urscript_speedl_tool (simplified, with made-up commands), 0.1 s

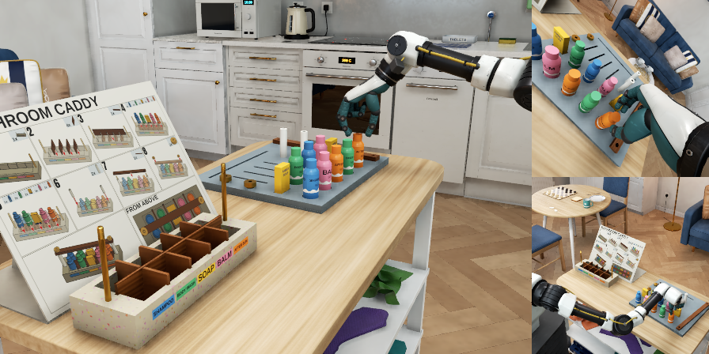R 223 321 1302, 0 100 0, -96 0 28, 32, tips 15 23 125, 24 71 125, 6 71 125, -10 41 66, -21 39 60. Base. Camera 429, 0 32 95, 100 1 0

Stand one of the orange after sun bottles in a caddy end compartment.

speedl(in_tool([0.005, 0.004, 0.019, 0.00, 0.00, 0.00]), a=5)
rq_move(168)
set_thumb([0.000, 0.000, 0.000])
set_index([0.000, 0.000, 0.000])
set_middle([0.000, 0.000, 0.000])
set_ring([0.000, 0.000, 0.000])
set_little([0.000, 0.000, 0.000])
set_base([0.000, 0.000, 0.00])
